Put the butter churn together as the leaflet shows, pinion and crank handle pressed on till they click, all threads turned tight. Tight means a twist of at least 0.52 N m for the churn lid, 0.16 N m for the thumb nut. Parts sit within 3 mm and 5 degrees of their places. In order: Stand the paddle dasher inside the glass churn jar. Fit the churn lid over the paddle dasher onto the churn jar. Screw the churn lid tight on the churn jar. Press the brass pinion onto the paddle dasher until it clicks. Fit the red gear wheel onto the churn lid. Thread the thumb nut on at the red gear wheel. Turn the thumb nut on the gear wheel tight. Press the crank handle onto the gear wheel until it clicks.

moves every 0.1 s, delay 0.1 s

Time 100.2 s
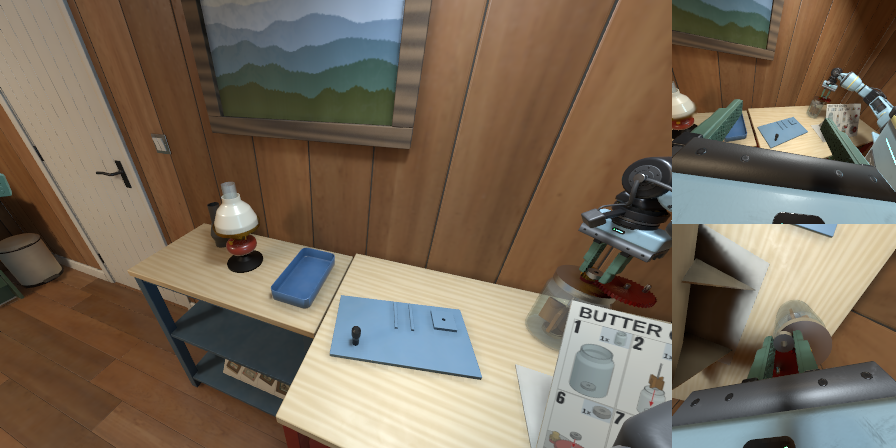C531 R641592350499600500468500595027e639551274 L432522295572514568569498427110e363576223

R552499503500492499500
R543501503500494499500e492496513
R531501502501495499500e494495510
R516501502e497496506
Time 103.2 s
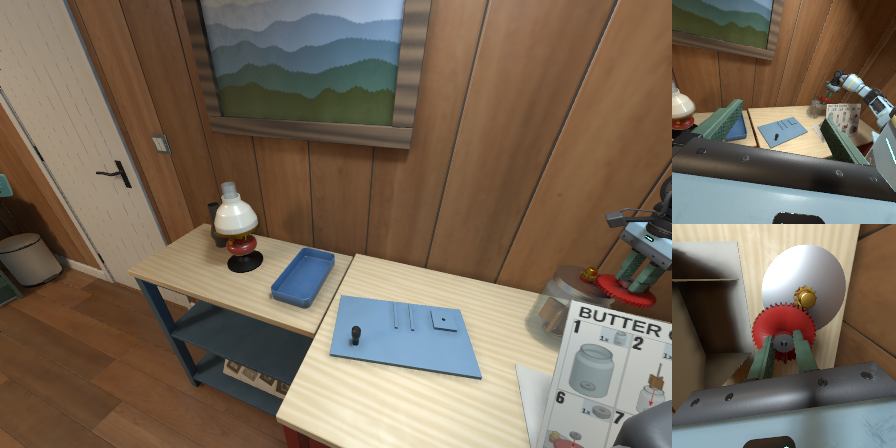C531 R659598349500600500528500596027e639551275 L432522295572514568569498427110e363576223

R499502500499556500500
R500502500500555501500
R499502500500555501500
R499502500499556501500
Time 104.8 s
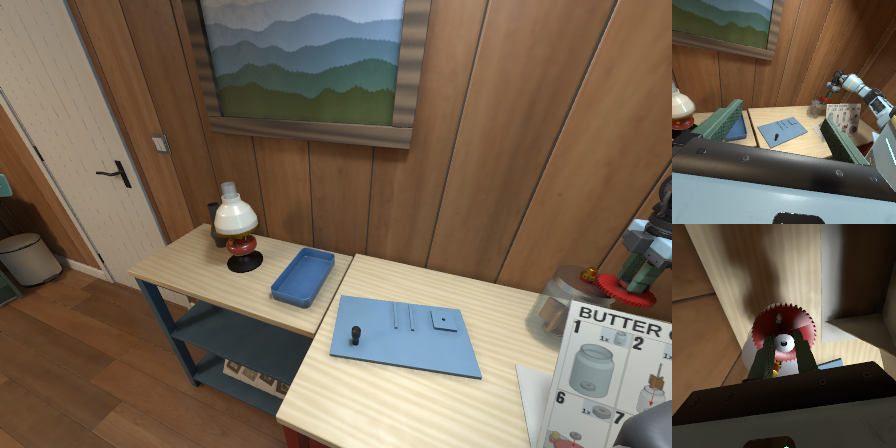C531 R659598349501600500458500409027e639551275 L432522295572514568569498427110e363576223

R499501500500555501500
R499501500500551501500
R499501500500533501500
hold
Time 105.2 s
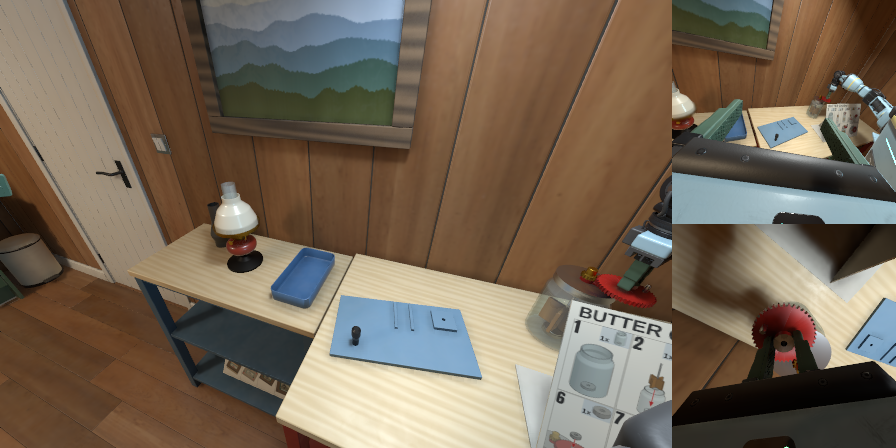C531 R659598349500600500409500458027e639551275 L432522295572514568569498427110e363576223

hold
hold
R499501500500500500510
R499501500500500500507
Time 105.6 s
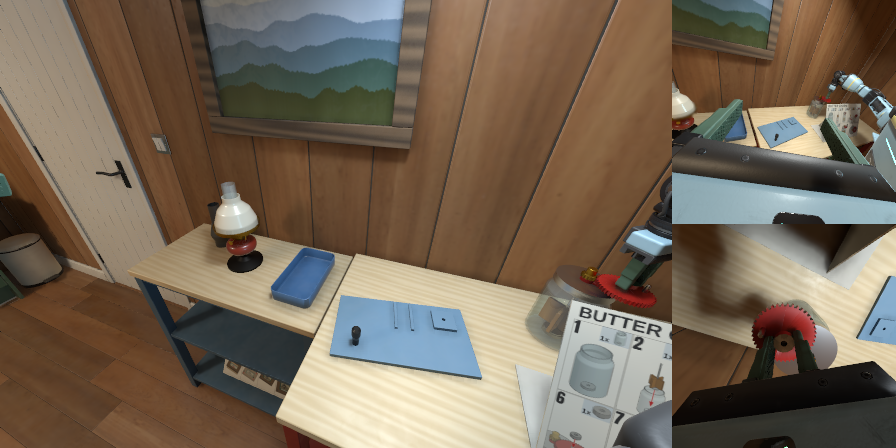C531 R659598349500600500403500476027e639551275 L432522295572514568569498427110e363576223

hold
hold
R501494500500496501500
R501486500500488501500
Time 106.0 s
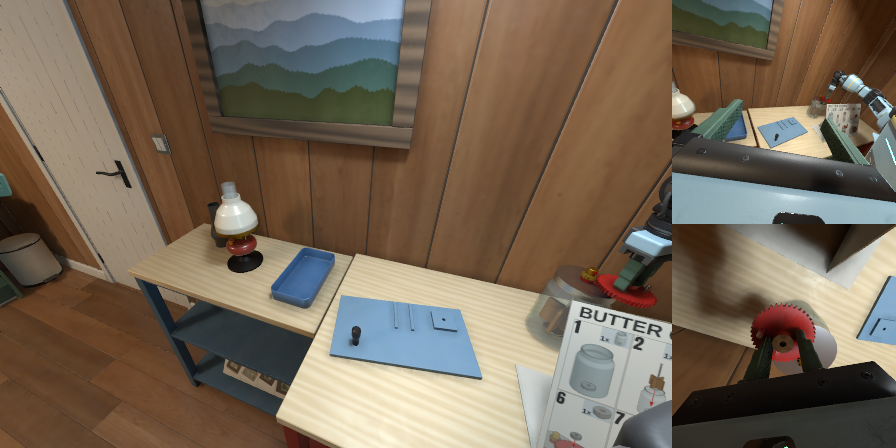C531 R658598349500600500403500476034e639551275 L432522295572514568569498427110e363576223

R500485501500474500500
R500492501500459499500
R500498501500449500500
R500500500500445500500
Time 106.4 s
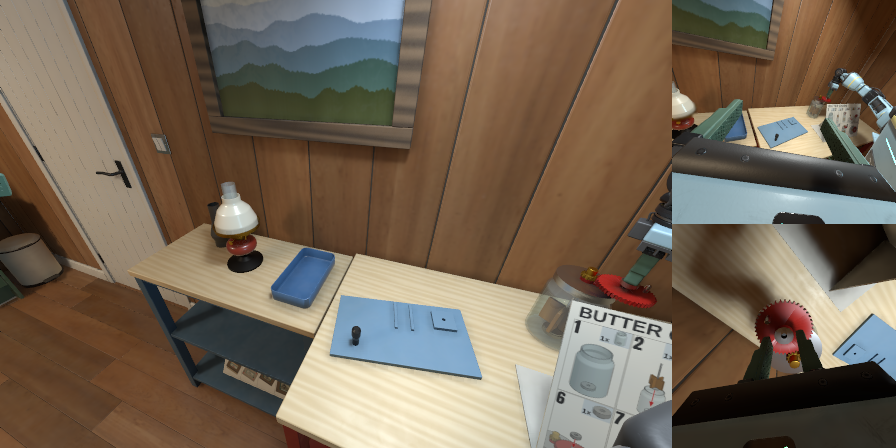C531 R659593349500600500418500442034e638551276 L432522295572514568569498427110e363576223

R500500500501445500500e501498498
R500500499501445499500
R500500500500445499500
R500501500500445500500
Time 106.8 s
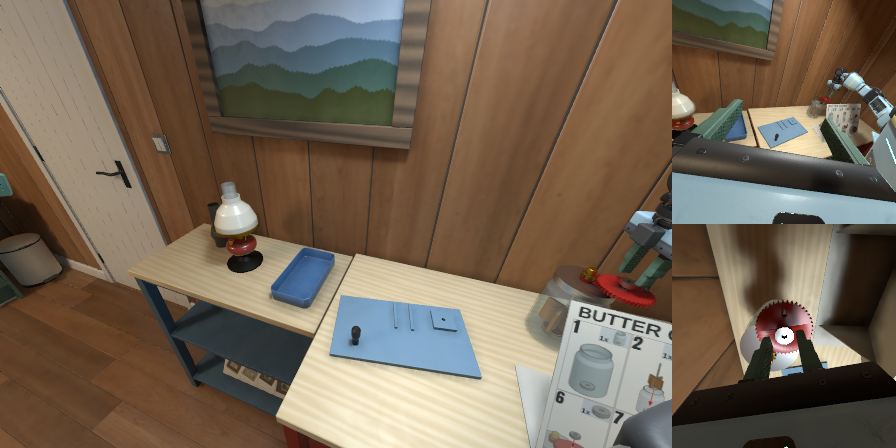C531 R659593349500600500497500400034e638550276 L432522295572514568568498427110e363576223

R500500501500445500500
R500500500500445500500
R500501500500445500500
R500500500501444500500
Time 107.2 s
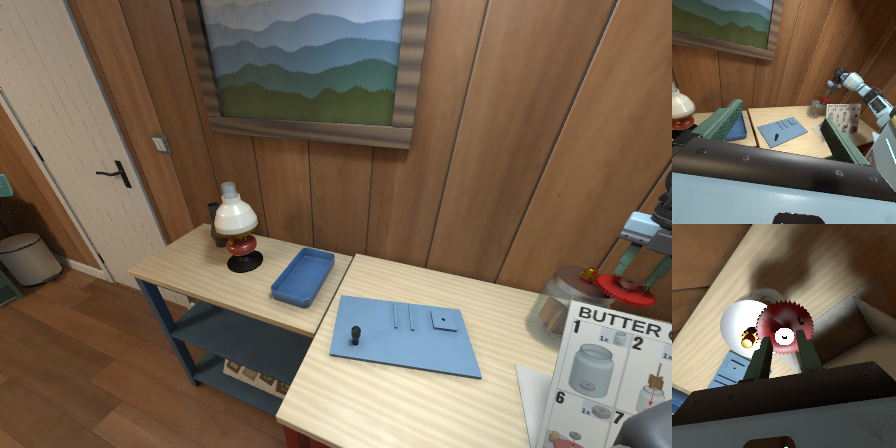C531 R659593349500600499571500430034e638551276 L432522295572514568569498427110e363576223

R500500500501445500500
R500500500500445500500
R500500500500445499500
R500500500501445500500e502496498
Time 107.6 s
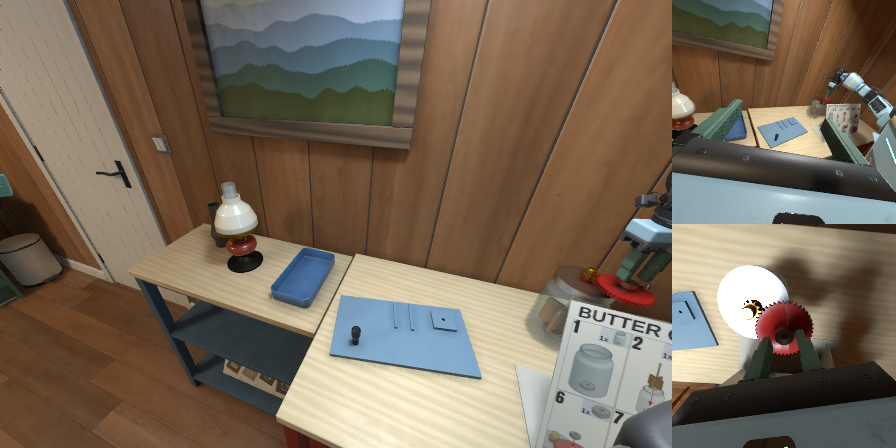C531 R658593350500600500600500506034e638551276 L432522295572514568569498427110e363576223

R500500500500445500500
R500499500500444500500
R500501500500445500500
R500501500501445500500
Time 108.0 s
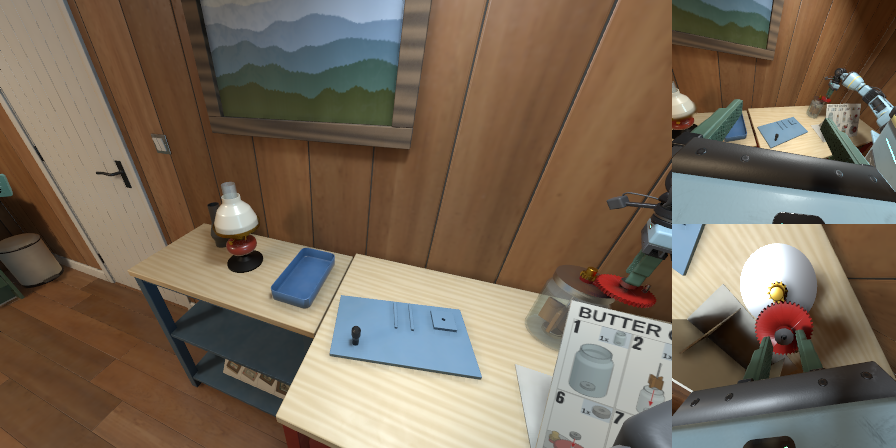C531 R659593349500600499564500577034e638550276 L432522295572514568568498427110e363576223

R500500500501445500500
R500499500500445500500
R500500500500445500500
R500500500500445500500
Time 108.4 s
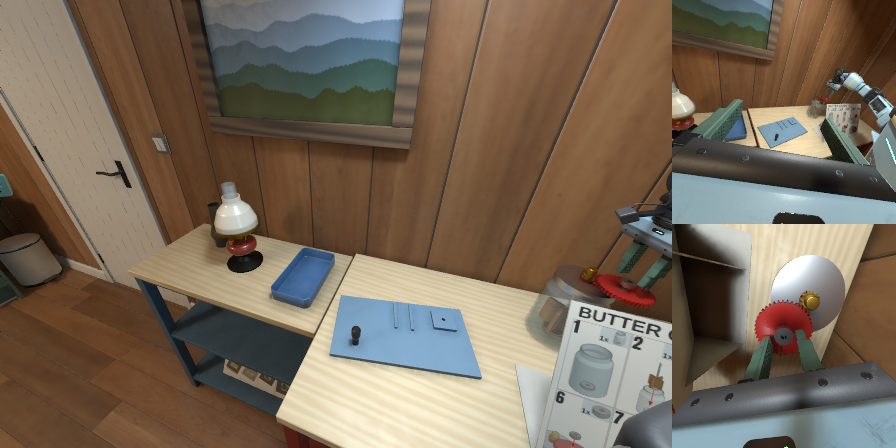C531 R659593349500600500496500600034e638550276 L432522295572514568569498427110e363576223

R500505500500457500500
R500514500500479500500
R500516500
hold
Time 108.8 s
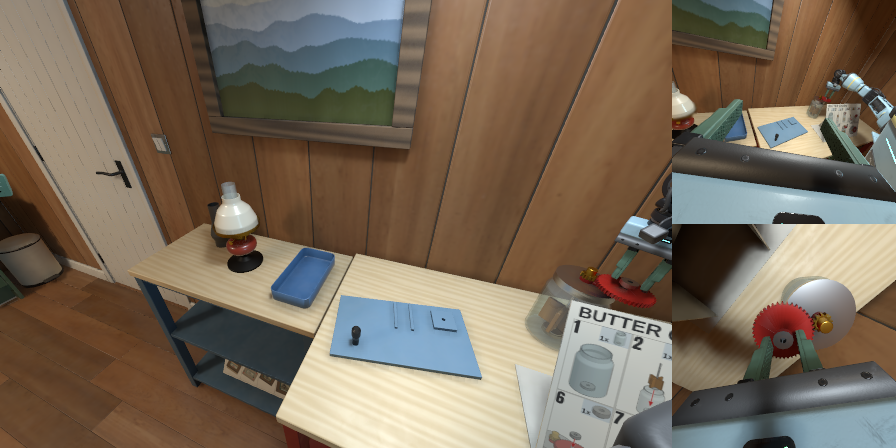C531 R659596349500600500441500581034e638551276 L432522295572514568569498427110e363576223

R500502500
hold
R500500500500500500467
hold
